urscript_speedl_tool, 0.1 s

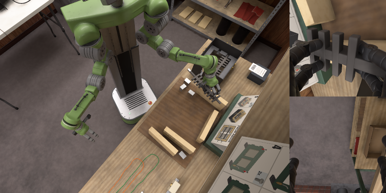R -409 1149 255, 0 100 0, 82 0 -57, 126, tips 18 -74 147, 18 74 147, -18 74 147, -18 -74 147. L 413 1119 506, 26 89 -37, -53 45 72, 46, tips 18 32 146, 18 -30 146, -18 -30 146, -18 29 146. Base. Camera 1305, -3 92 40, 100 3 0

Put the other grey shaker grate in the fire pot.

speedl(in_tool([0.000, 0.000, 0.000, 0.00, 0.00, 0.00]), a=5) # right
rq_move(0) # right
set_thumb([0.000, 0.000, 0.000]) # right
set_index([0.000, 0.000, 0.000]) # right
set_middle([0.000, 0.000, 0.000]) # right
set_ring([0.000, 0.000, 0.000]) # right
speedl(in_tool([-0.176, 0.005, -0.027, 0.04, -0.55, -1.15]), a=5) # left
rq_move(191) # left
set_thumb([0.000, 0.000, 0.000]) # left
set_index([0.000, 0.000, 0.000]) # left
set_middle([0.000, 0.000, 0.000]) # left
set_ring([0.000, 0.000, 0.000]) # left
set_base([0.000, 0.000, 0.00])
